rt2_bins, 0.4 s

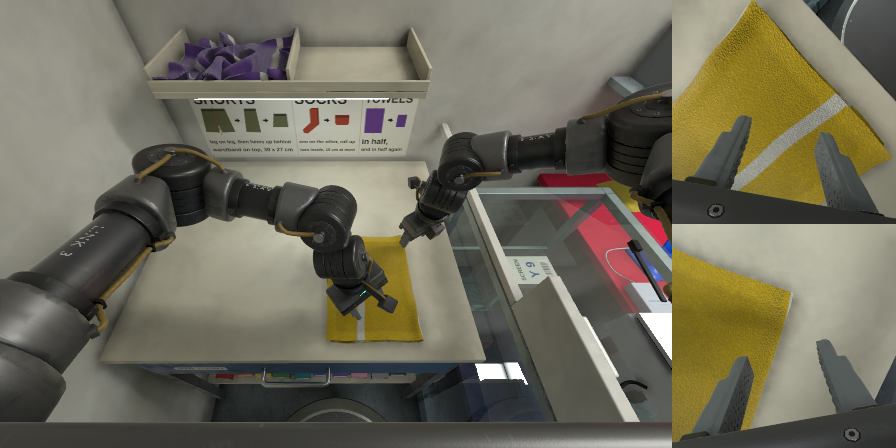R 561 -204 225, 17 5 -98, 53 -85 5, 54. L 373 -71 231, 0 -30 -95, -54 80 -25, 54. Base. Head 0 52. Camera 126 -1 830, 62 0 -78, 0 -100 0

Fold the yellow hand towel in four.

0 120 128 128 114 135 169 131 145 154 122 126 141 167 130 128 128 128 128 128
